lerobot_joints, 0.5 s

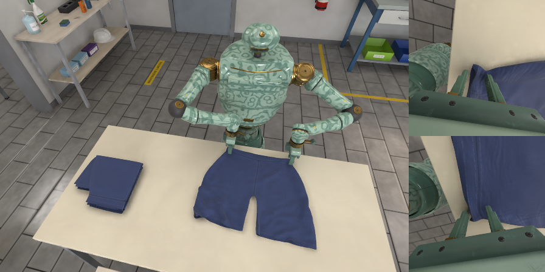R joints 94 27 -114 128 -141 88 -5, 337 -93 27, 8 -1 -100, 99 -8 8, 40. L joints 60 59 -76 129 91 -104 7, 369 239 22, 7 1 -100, 99 -8 7, 40. Torso joints 292. Base. Camera 1198 -98 1106, -65 -11 -75, -13 99 -3
{"right_j1.pos": 93.5, "right_j2.pos": 27.3, "right_j3.pos": -114.0, "right_j4.pos": 127.9, "right_j5.pos": -141.2, "right_j6.pos": 88.4, "right_j7.pos": -5.2, "right_grip.pos": 36, "left_j1.pos": 60.2, "left_j2.pos": 58.9, "left_j3.pos": -76.0, "left_j4.pos": 129.3, "left_j5.pos": 90.9, "left_j6.pos": -103.9, "left_j7.pos": 6.8, "left_grip.pos": 36, "t1.pos": 291.7, "forward.pos": 0.0, "left.pos": 0.0, "turn_left.pos": 0.0}

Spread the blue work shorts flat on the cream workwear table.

{"right_j1.pos": 95.0, "right_j2.pos": 28.0, "right_j3.pos": -112.2, "right_j4.pos": 128.9, "right_j5.pos": -138.2, "right_j6.pos": 89.0, "right_j7.pos": -6.4, "right_grip.pos": 36, "left_j1.pos": 62.8, "left_j2.pos": 59.3, "left_j3.pos": -75.7, "left_j4.pos": 130.2, "left_j5.pos": 95.8, "left_j6.pos": -106.1, "left_j7.pos": 8.0, "left_grip.pos": 36, "t1.pos": 291.8, "forward.pos": 0.0, "left.pos": 0.0, "turn_left.pos": 0.0}
